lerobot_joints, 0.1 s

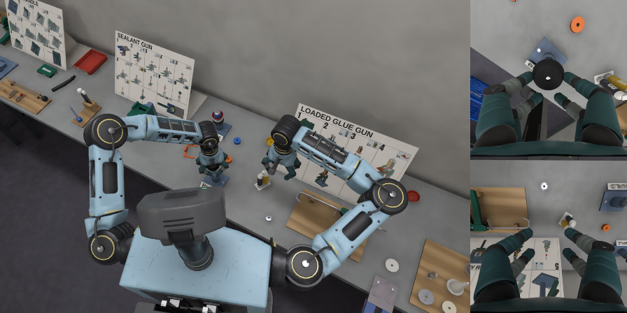R joints 94 51 -83 115 97 -98 -5, 420 -171 226, 0 0 -100, 34 94 0, 46, tips 19 -31 131, 19 32 131, -19 31 131, -19 -31 131. L joints 123 16 -134 102 -59 55 -6, 445 69 131, 0 0 -100, 34 -94 0, 41, tips 19 28 130, 19 -29 131, -19 -17 129, -19 17 128. Torso joints 656. Base. Camera -108 -141 1180, 50 11 -86, 15 -99 -5
{"right_j1.pos": 93.8, "right_j2.pos": 50.9, "right_j3.pos": -82.7, "right_j4.pos": 115.1, "right_j5.pos": 96.5, "right_j6.pos": -98.1, "right_j7.pos": -5.0, "right_grip.pos": 42, "right_thumb_x.pos": 18.6, "right_thumb_y.pos": -31.0, "right_thumb_z.pos": 131.1, "right_index_x.pos": 18.6, "right_index_y.pos": 31.5, "right_index_z.pos": 131.4, "right_middle_x.pos": -18.6, "right_middle_y.pos": 31.5, "right_middle_z.pos": 131.5, "right_ring_x.pos": -18.6, "right_ring_y.pos": -31.2, "right_ring_z.pos": 131.1, "left_j1.pos": 123.0, "left_j2.pos": 15.5, "left_j3.pos": -133.8, "left_j4.pos": 101.8, "left_j5.pos": -59.5, "left_j6.pos": 55.2, "left_j7.pos": -6.2, "left_grip.pos": 37, "left_thumb_x.pos": 18.5, "left_thumb_y.pos": 28.0, "left_thumb_z.pos": 130.5, "left_index_x.pos": 18.6, "left_index_y.pos": -29.3, "left_index_z.pos": 130.8, "left_middle_x.pos": -18.6, "left_middle_y.pos": -16.7, "left_middle_z.pos": 128.5, "left_ring_x.pos": -18.6, "left_ring_y.pos": 16.8, "left_ring_z.pos": 128.5, "t1.pos": 655.9, "forward.pos": 0.0, "left.pos": 0.0, "turn_left.pos": 0.0}

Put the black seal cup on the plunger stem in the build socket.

{"right_j1.pos": 93.8, "right_j2.pos": 50.9, "right_j3.pos": -82.7, "right_j4.pos": 115.1, "right_j5.pos": 96.5, "right_j6.pos": -98.2, "right_j7.pos": -5.0, "right_grip.pos": 42, "right_thumb_x.pos": 18.6, "right_thumb_y.pos": -31.1, "right_thumb_z.pos": 131.2, "right_index_x.pos": 18.6, "right_index_y.pos": 31.5, "right_index_z.pos": 131.4, "right_middle_x.pos": -18.6, "right_middle_y.pos": 31.4, "right_middle_z.pos": 131.5, "right_ring_x.pos": -18.6, "right_ring_y.pos": -31.3, "right_ring_z.pos": 131.2, "left_j1.pos": 121.8, "left_j2.pos": 16.2, "left_j3.pos": -133.0, "left_j4.pos": 101.9, "left_j5.pos": -61.1, "left_j6.pos": 55.6, "left_j7.pos": -5.3, "left_grip.pos": 24, "left_thumb_x.pos": 18.6, "left_thumb_y.pos": 20.1, "left_thumb_z.pos": 128.8, "left_index_x.pos": 18.6, "left_index_y.pos": -16.6, "left_index_z.pos": 127.9, "left_middle_x.pos": -18.6, "left_middle_y.pos": -17.4, "left_middle_z.pos": 128.3, "left_ring_x.pos": -18.6, "left_ring_y.pos": 17.3, "left_ring_z.pos": 128.2, "t1.pos": 655.6, "forward.pos": 0.0, "left.pos": 0.0, "turn_left.pos": 0.0}
